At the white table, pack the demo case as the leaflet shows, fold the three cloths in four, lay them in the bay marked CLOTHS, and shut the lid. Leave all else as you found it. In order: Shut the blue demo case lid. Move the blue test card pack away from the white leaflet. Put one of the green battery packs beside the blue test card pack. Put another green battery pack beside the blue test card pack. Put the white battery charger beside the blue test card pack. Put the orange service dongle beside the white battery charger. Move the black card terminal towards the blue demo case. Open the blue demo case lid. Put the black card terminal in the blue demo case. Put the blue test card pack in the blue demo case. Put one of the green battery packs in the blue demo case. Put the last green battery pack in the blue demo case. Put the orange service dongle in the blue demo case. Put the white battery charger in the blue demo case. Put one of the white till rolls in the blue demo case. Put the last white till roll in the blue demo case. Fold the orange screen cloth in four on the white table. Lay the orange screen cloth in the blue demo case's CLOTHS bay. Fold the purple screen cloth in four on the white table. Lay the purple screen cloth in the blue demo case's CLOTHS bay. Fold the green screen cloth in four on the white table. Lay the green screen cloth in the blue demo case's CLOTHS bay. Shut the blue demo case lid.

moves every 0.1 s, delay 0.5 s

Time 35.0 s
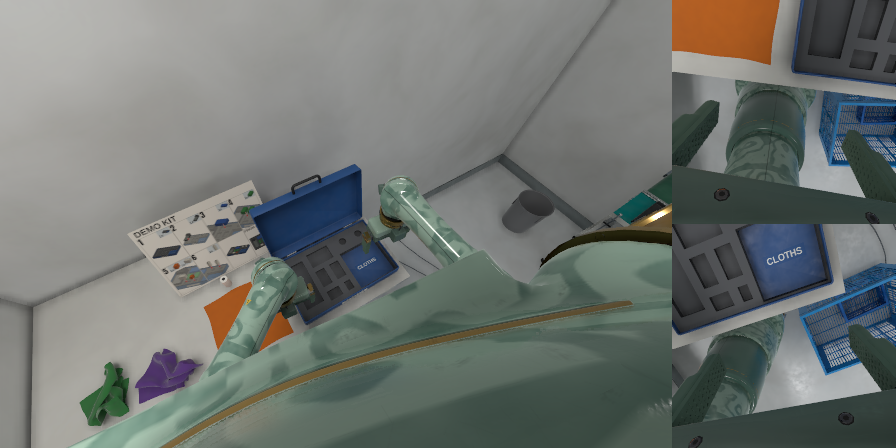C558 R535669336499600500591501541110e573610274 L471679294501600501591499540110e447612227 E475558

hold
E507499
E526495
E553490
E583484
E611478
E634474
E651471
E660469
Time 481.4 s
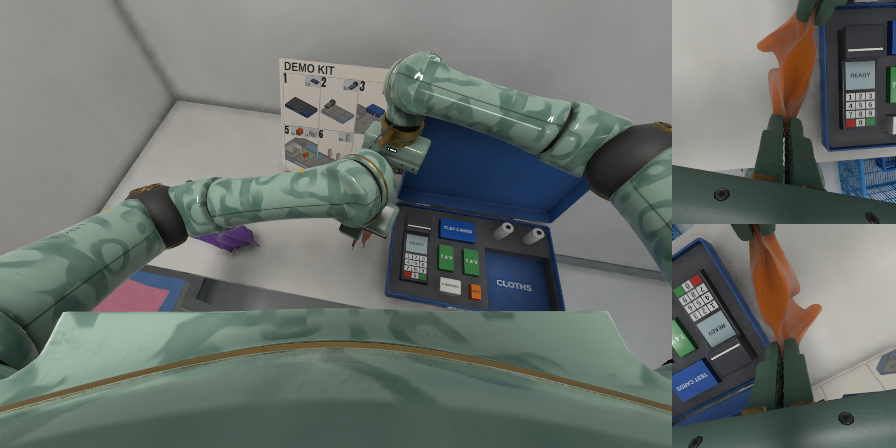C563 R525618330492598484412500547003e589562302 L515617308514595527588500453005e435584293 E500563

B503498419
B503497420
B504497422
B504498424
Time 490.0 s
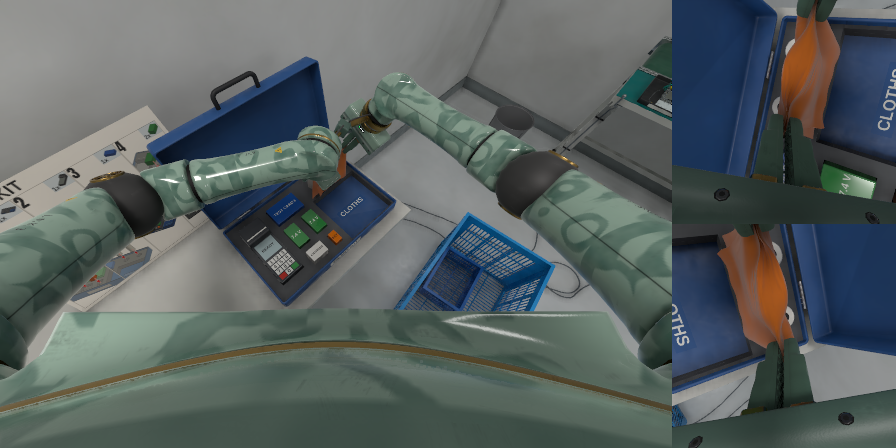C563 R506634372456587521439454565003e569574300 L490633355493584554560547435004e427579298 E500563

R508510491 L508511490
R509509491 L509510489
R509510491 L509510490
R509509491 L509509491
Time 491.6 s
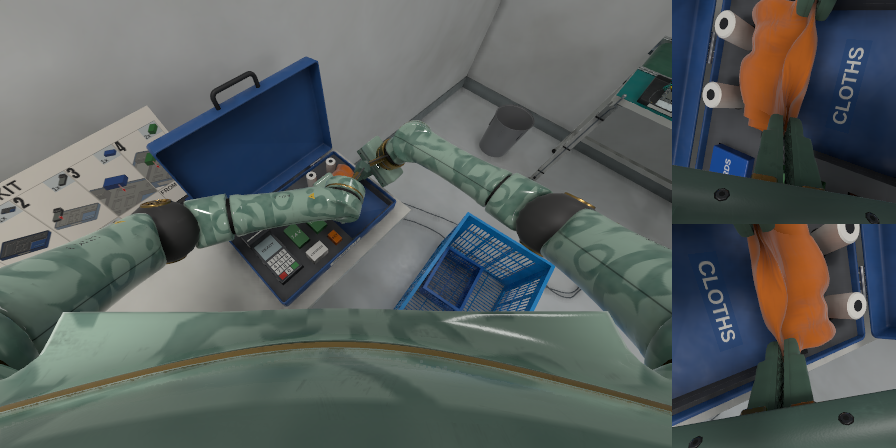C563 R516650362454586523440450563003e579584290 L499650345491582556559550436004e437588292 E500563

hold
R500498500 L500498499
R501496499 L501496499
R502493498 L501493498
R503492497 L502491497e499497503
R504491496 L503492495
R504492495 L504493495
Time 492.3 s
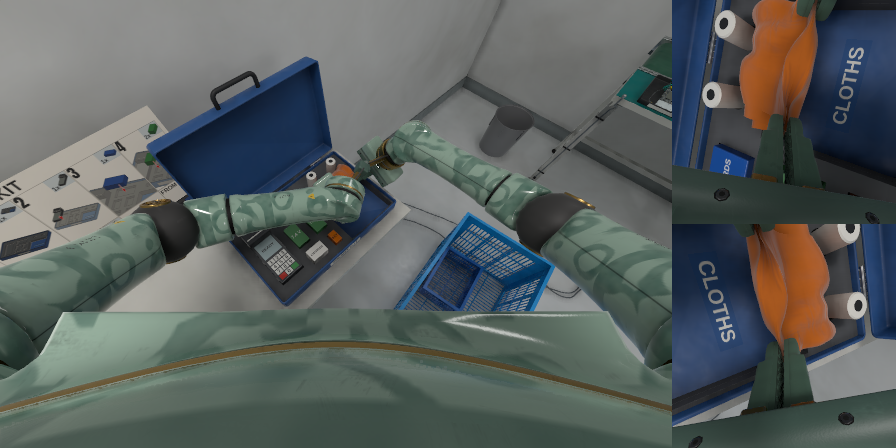C563 R516650362454586523440451563003e579584290 L499650345491582556559550436004e437588292 E500563

R506494494 L506494493
R507497493 L507497492
R507499493 L506500493
R506501494501500501500 L506502493
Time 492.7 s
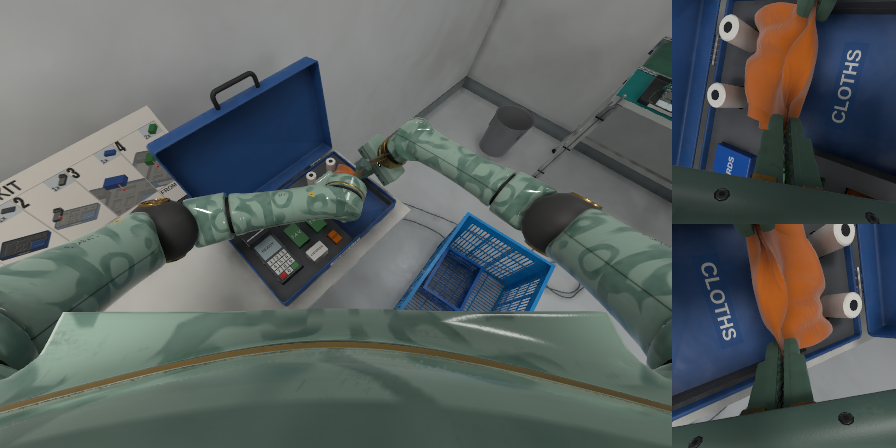C563 R516648361454586524440451563003e581584290 L500647344491582556559550436004e437587292 E500563

R504502496 L504502495
R503502497 L502501497
hold
L500500499
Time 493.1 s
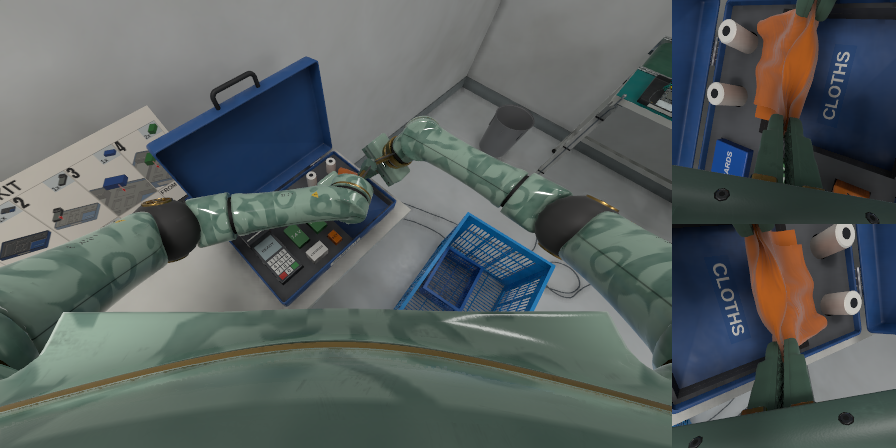C563 R519645359454586523440451563003e586584288 L502645342491582556559550436004e438588292 E500563

hold
hold
R501500498 L501501498
R503502497 L502503497
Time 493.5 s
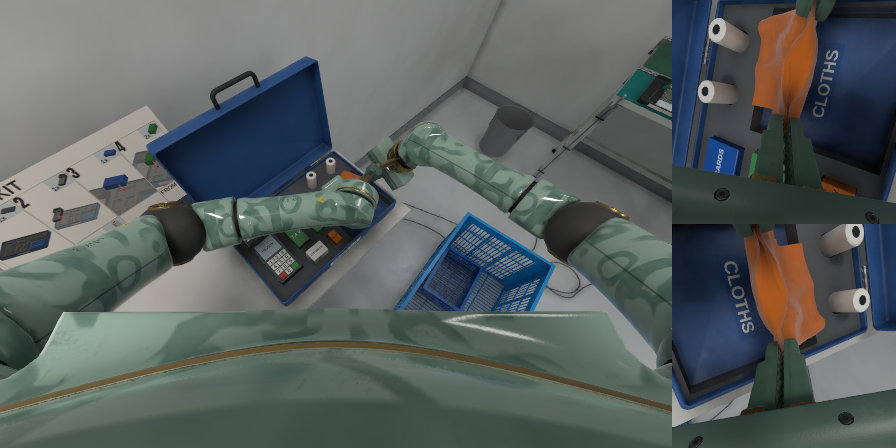C563 R521646357453585524441450563003e588584286 L504645340491582556559550436004e440589291 E500563

R505506495 L504505495
R506508494 L506507493
R507509493 L506509492
R507510493 L506511492
R507511493499500499500 L506511493
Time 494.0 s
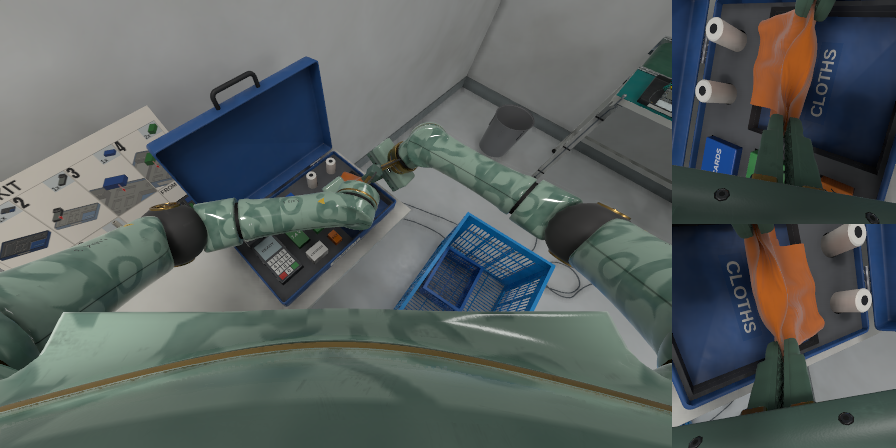C563 R521646356453585524441450563003e589584286 L505646339491583556559550436004e440589291 E500563

R507511493 L506511494500500499500
R506512494499501499500 L506512493499500499500
R506512495 L505512493499500499500
R505512495499500499500 L504512494499500499500
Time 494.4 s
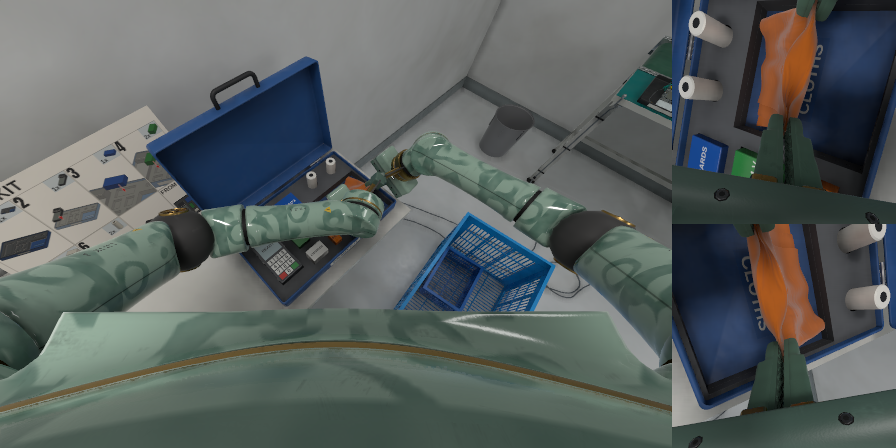C563 R523650354453585524441450563003e591586284 L507649337490582556559550436004e442590289 E500563

R504511495499500498500 L503511496499500499500
R503510496499500498500 L502510497498500499500
R502508498499500499500 L501508497
R501505499 L501505498499500499500e502498501
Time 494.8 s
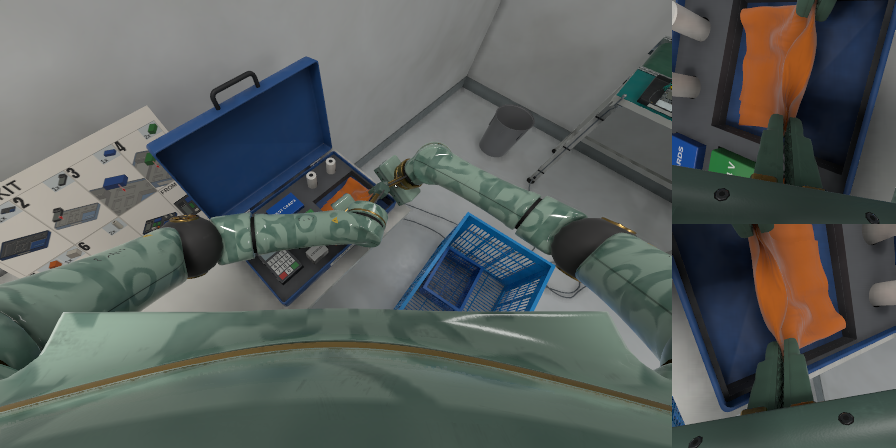C563 R526656351454586523441451564003e591587281 L510655334491583555559549436004e445592287 E500563

R501502499 L501503499e501498502
R500501500 L500501499
R500500500
hold
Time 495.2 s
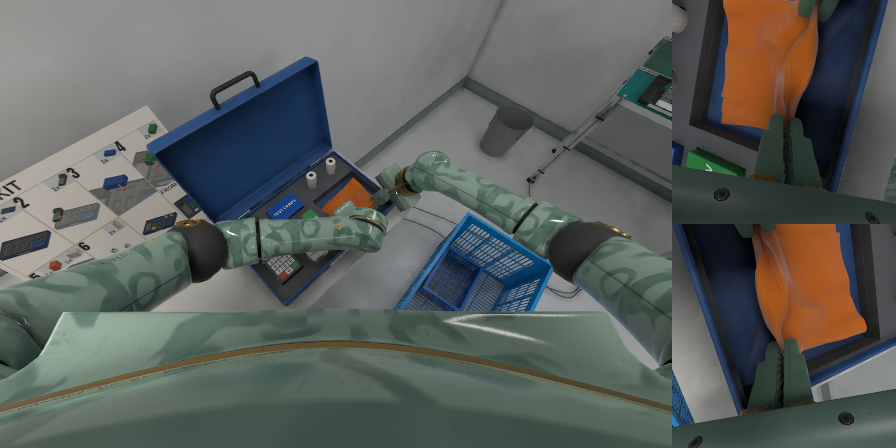C563 R528661349456587521439454565003e591589281 L511660332493584553560546435004e447593286 E500563

hold
R500499500500500500510 L499499500500500500510
R500498500500500500517 L499498500500500501516
R500497500 L500497500
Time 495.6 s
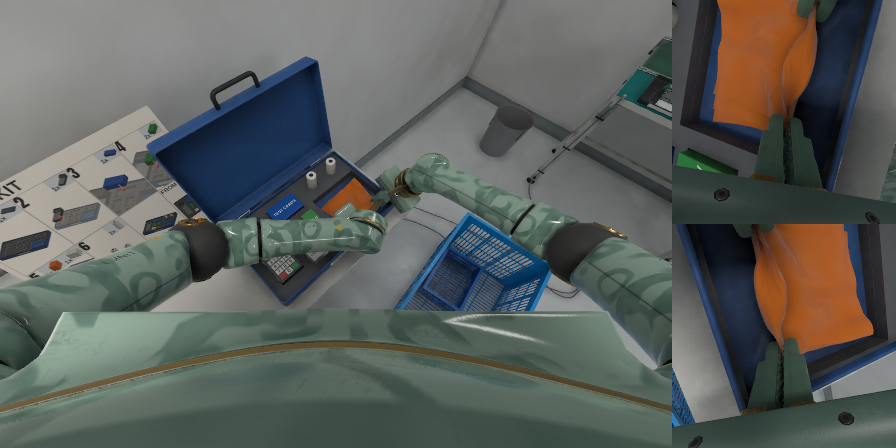C563 R528662349456587521439454565003e590589280 L512661332494585553561545435004e448593286 E500563

R500496499 L501496499500500500500
R501495498 L501495497
R503493498 L500493496
R505490497 L501490494
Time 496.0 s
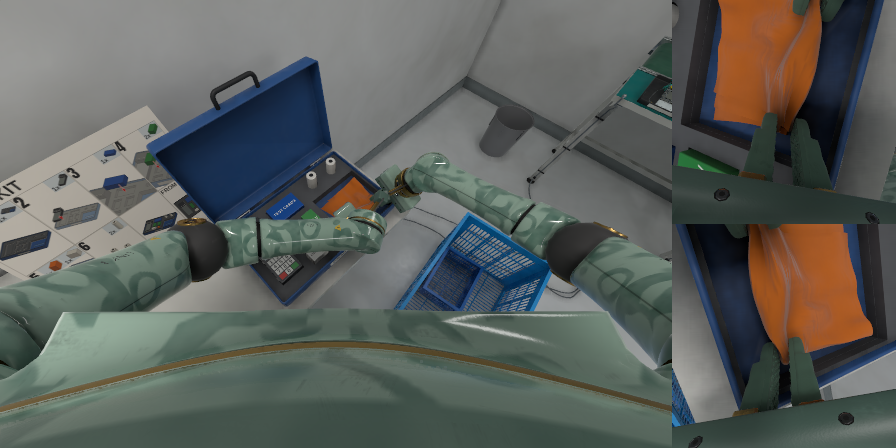C563 R528662349456588521439454565020e590589281 L511661332494585553561546435021e447593286 E500563

R507488496500500500503 L502489492500500500503
R507486496 L502487490
R508484496 L502485490500500500504
R510481495 L502482488
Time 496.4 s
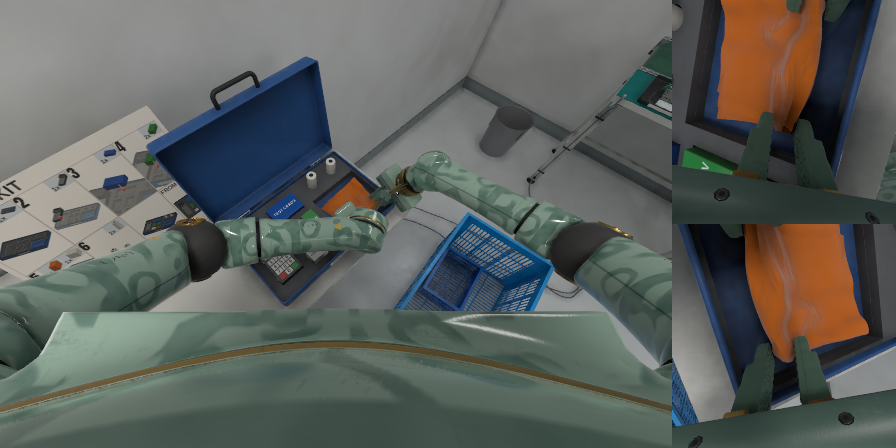C563 R529660348456588521439454565020e591588280 L512659331493585553560546435020e447593286 E500563

R511479494 L503480487e498502498
R507486495 L502487491
hold
hold
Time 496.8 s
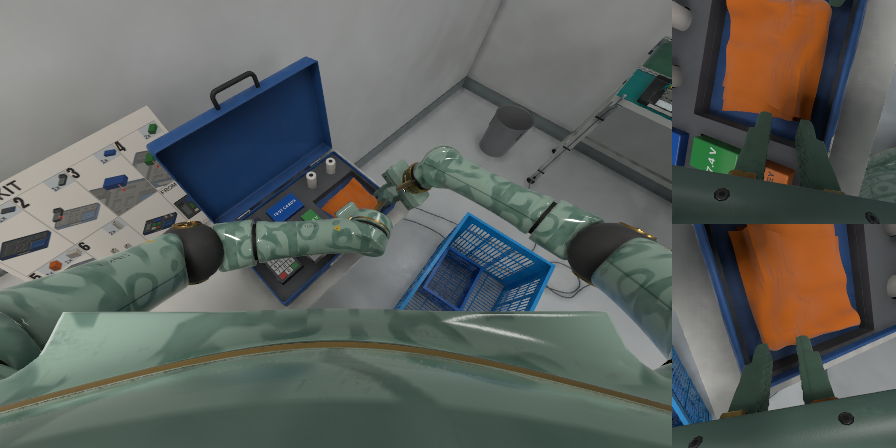C563 R531654347456587521439454565023e596586279 L512654327494585553560546434024e446594286 E500563

hold
hold
hold
L500499499
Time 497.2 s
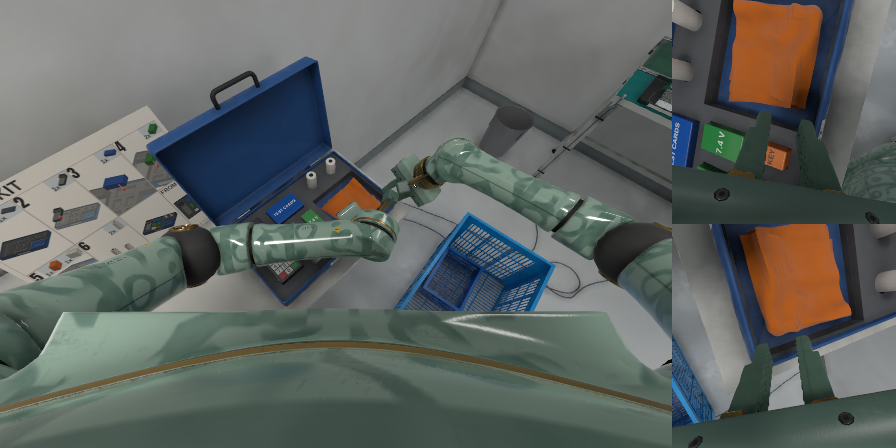C563 R535648345456587521439454565023e602583278 L513647323494585553560546434024e445594285 E500563

hold
L501500499
hold
hold
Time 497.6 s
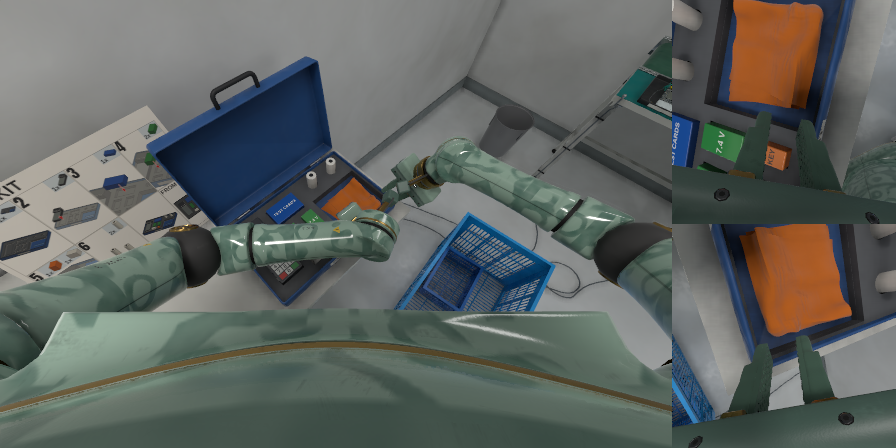C563 R535648345456587521439454565023e602583277 L513647323493585553560546435024e445595285 E500563

hold
R501498500499500499503 L499499502498500499500
R502497501499500499505 L499499505496500497505
R502495501498500498500 L498500510493499494500
R503492501498500497509 L497500514490499492504
R504491500497500497500 L497499516488500491500
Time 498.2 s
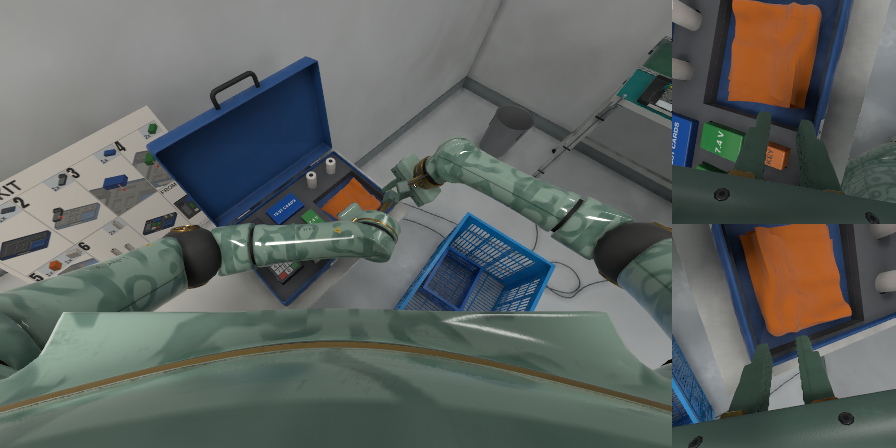C563 R535648345456587521439454565023e602583277 L513647323493585553560546435024e445595284 E500563

R505491500497500497504 L498499517487500490504
R505490501497500497500 L497499518487499490500
R505490501496500497503 L497499518488499490500
R505490501496500497500 L496502521490500492500
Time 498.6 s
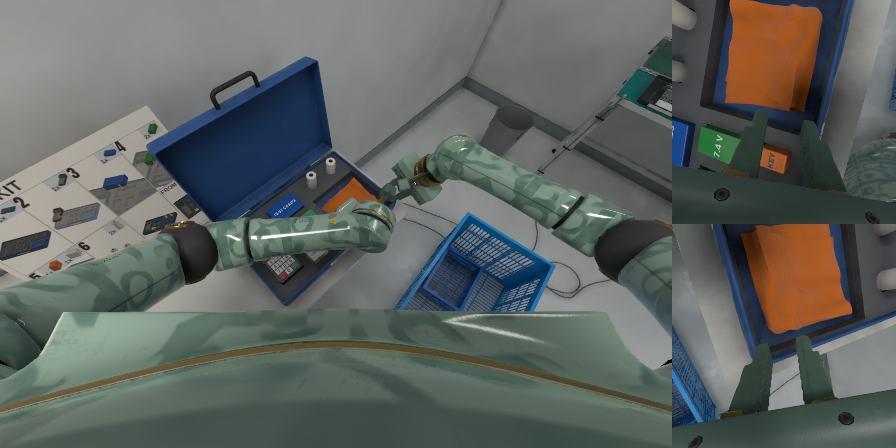C563 R536647345458589519439457566023e602582279 L513647325497588547563539432029e443593286 E500563

R504490500497500497500 L493507523493500494500
R504490500497500497500 L491513525496500496500
R504490499497500496500 L490516525498500498503
R504490499497500496500 L492516519
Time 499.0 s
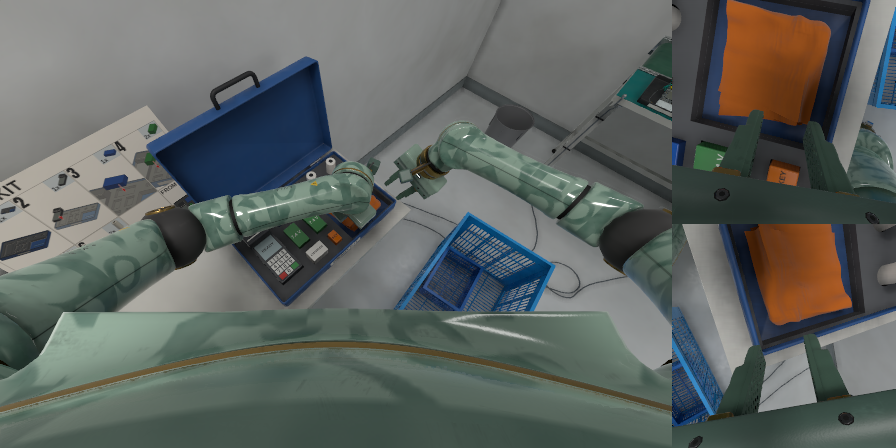C563 R538643346462591515437462568036e603579281 L512647333510595529567516428037e439589291 E500563

R504490499496500497500 L494515511
R504489499496500497500 L498514505
R503489499497500497500 L499513501
R503489498497500497500 L499511500
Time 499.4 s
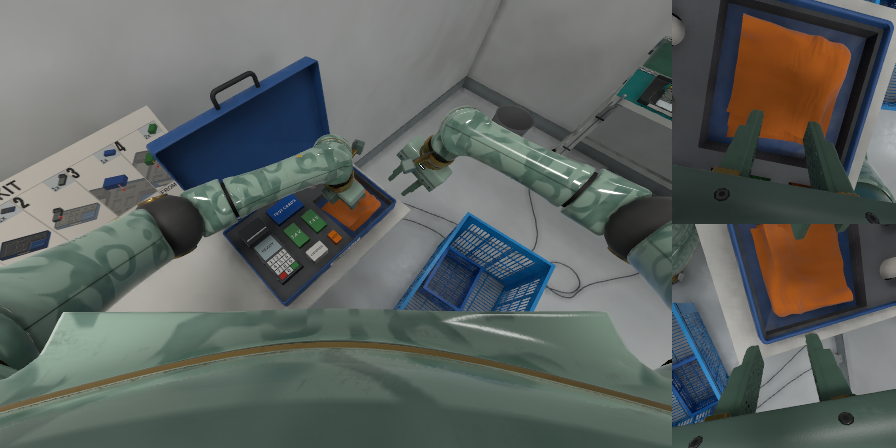C563 R540638346466594510435469570039e603576284 L509651343519597518568500427037e440586293 E500563

R504489498497500497500 L500509500
R504490499497500497500 L500507499
R504491499497500497500 L500506499
R502493499497500498500 L500504500
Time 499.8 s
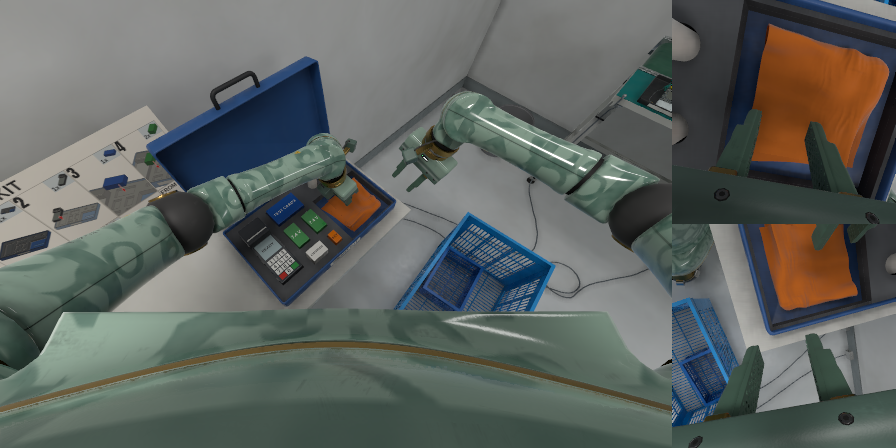C563 R542634346471596505434476571039e603573286 L507658350519597517568499427040e444586294 E500563

R501496499498500499500
L500500499
hold
hold
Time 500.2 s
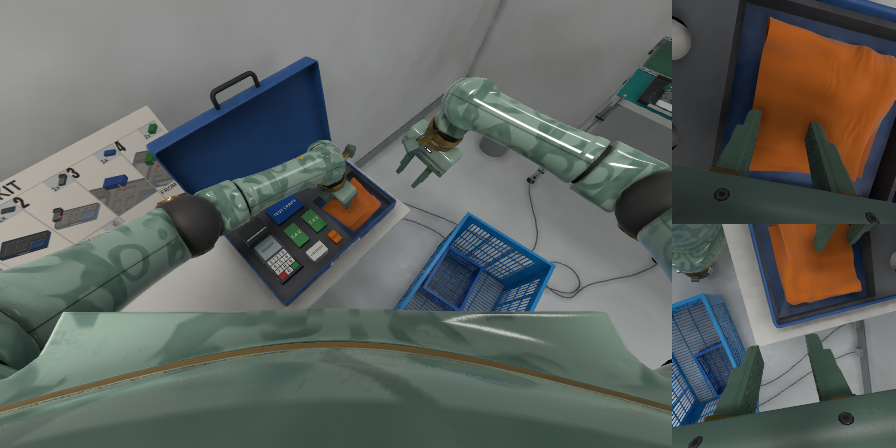C563 R544629345476597501433482572039e603569289 L507662350519597517568500427040e446586293 E500563

L500499500500500500497
L500499500500500500496
L500499500500500500509
hold
